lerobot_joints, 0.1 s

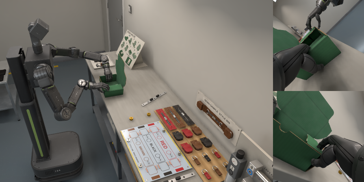R joints 13 25 -47 124 -36 -73 60, 499 -100 887, 60 -7 -80, 79 -9 60, 42, tips 13 15 104, 17 68 105, 3 71 105, -11 66 103, -23 66 92. L joints 61 37 -71 70 115 -62 -74, 555 124 840, 1 -20 -98, -2 98 -20, 8, tips 12 -28 103, 17 -48 104, 4 -50 104, -11 -48 102, -24 -50 92. Torso joints 701. Base. Camera 275 -1713 1947, 24 80 -55, 96 -29 1
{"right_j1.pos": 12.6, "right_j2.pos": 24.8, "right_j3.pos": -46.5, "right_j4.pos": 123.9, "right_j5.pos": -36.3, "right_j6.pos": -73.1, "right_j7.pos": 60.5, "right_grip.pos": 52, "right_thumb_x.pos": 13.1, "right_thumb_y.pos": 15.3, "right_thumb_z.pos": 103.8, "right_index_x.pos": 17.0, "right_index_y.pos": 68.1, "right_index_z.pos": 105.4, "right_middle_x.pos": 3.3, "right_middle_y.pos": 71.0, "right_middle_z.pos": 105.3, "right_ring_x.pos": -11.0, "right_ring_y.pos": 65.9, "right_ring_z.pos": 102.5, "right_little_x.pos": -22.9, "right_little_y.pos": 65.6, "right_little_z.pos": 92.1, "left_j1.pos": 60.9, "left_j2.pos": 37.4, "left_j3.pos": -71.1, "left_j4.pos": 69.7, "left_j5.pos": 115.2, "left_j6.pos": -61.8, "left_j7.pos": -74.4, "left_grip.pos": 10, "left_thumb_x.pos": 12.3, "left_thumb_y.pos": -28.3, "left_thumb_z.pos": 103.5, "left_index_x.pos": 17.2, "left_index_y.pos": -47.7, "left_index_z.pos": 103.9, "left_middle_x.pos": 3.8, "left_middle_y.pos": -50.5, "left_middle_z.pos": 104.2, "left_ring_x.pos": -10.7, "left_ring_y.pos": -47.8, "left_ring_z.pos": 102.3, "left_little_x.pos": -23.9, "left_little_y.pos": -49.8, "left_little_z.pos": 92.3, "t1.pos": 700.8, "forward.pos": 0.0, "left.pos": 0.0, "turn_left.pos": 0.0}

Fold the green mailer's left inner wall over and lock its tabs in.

{"right_j1.pos": 12.7, "right_j2.pos": 24.6, "right_j3.pos": -46.4, "right_j4.pos": 123.3, "right_j5.pos": -35.5, "right_j6.pos": -73.2, "right_j7.pos": 60.4, "right_grip.pos": 33, "right_thumb_x.pos": 13.3, "right_thumb_y.pos": 15.9, "right_thumb_z.pos": 103.8, "right_index_x.pos": 17.1, "right_index_y.pos": 64.7, "right_index_z.pos": 105.4, "right_middle_x.pos": 3.5, "right_middle_y.pos": 66.4, "right_middle_z.pos": 105.0, "right_ring_x.pos": -10.9, "right_ring_y.pos": 63.4, "right_ring_z.pos": 101.9, "right_little_x.pos": -22.8, "right_little_y.pos": 66.3, "right_little_z.pos": 92.1, "left_j1.pos": 59.9, "left_j2.pos": 36.3, "left_j3.pos": -71.0, "left_j4.pos": 67.5, "left_j5.pos": 115.4, "left_j6.pos": -61.8, "left_j7.pos": -75.9, "left_grip.pos": 0, "left_thumb_x.pos": 13.3, "left_thumb_y.pos": -37.3, "left_thumb_z.pos": 101.5, "left_index_x.pos": 17.2, "left_index_y.pos": -47.4, "left_index_z.pos": 104.2, "left_middle_x.pos": 3.8, "left_middle_y.pos": -50.2, "left_middle_z.pos": 103.9, "left_ring_x.pos": -10.7, "left_ring_y.pos": -45.8, "left_ring_z.pos": 101.3, "left_little_x.pos": -23.2, "left_little_y.pos": -48.4, "left_little_z.pos": 92.1, "t1.pos": 699.9, "forward.pos": 0.0, "left.pos": 0.1, "turn_left.pos": 0.0}
